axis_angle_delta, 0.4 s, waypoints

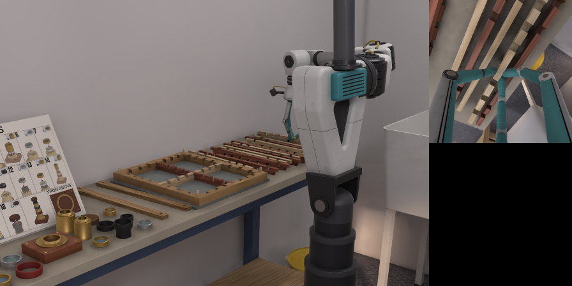R 546 -601 40, 0 0 -100, 2 -100 0, 8, tips 0 -13 199, 7 6 197, -6 7 198. Base. Camera -865 1458 689, 64 -72 -26, -75 -66 0

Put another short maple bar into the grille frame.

position: 0.1 0.0 3.9; gripper: 0.0; thumb: 0.0 1.3 -0.4; index: -0.1 -0.9 -0.1; middle: 0.1 -1.1 -0.2
base: 0.0 0.0 0.0
